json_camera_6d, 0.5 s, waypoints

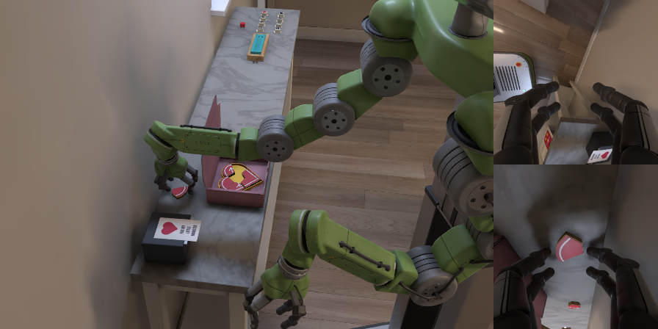R -213 60 1702, 6 52 85, -98 -11 14, 53, tips 18 -45 147, 18 25 147, -18 25 147, -18 -44 146. L 45 319 1168, -28 78 56, -94 -10 -33, 51, tips 18 33 146, 18 -33 146, -18 -33 147, -18 33 147. Base. Camera 1154, 0 -77 -64
{"right": {"position": [-0.213, 0.060, 1.702], "rotation": [-0.172, 0.844, -0.508, -0.983, -0.115, 0.141], "gripper": 0.053, "thumb": [0.018, -0.045, 0.147], "index": [0.018, 0.025, 0.147], "middle": [-0.018, 0.025, 0.147], "ring": [-0.018, -0.044, 0.146]}, "left": {"position": [0.045, 0.319, 1.168], "rotation": [0.202, 0.621, -0.758, -0.937, -0.102, -0.333], "gripper": 0.051, "thumb": [0.018, 0.033, 0.146], "index": [0.018, -0.033, 0.146], "middle": [-0.018, -0.033, 0.147], "ring": [-0.018, 0.033, 0.147]}, "base": [0.000, 0.000, 0.000]}

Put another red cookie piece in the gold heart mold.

{"right": {"position": [-0.213, 0.060, 1.702], "rotation": [-0.168, 0.845, -0.508, -0.984, -0.111, 0.141], "gripper": 0.027, "thumb": [0.018, -0.035, 0.146], "index": [0.018, 0.019, 0.147], "middle": [-0.018, 0.021, 0.148], "ring": [-0.018, -0.035, 0.146]}, "left": {"position": [0.046, 0.320, 1.167], "rotation": [0.202, 0.622, -0.757, -0.937, -0.102, -0.333], "gripper": 0.050, "thumb": [0.018, 0.034, 0.146], "index": [0.018, -0.033, 0.146], "middle": [-0.018, -0.033, 0.147], "ring": [-0.018, 0.032, 0.147]}, "base": [0.000, 0.000, -0.001]}
